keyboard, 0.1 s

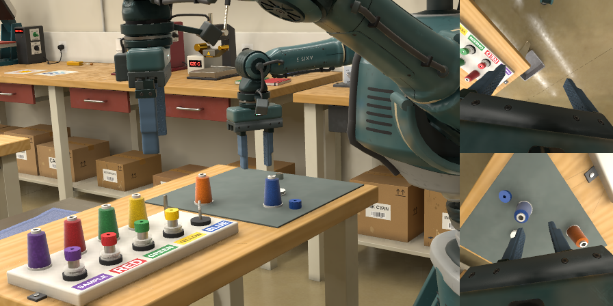R 38 382 1594, -1 100 -1, -92 -1 -38, 45. L -111 199 1013, 0 100 0, 0 0 -100, 110. Base. Camera 479, -1 22 98, 100 5 0

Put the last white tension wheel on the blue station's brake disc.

R> d12 f8 w17 x2
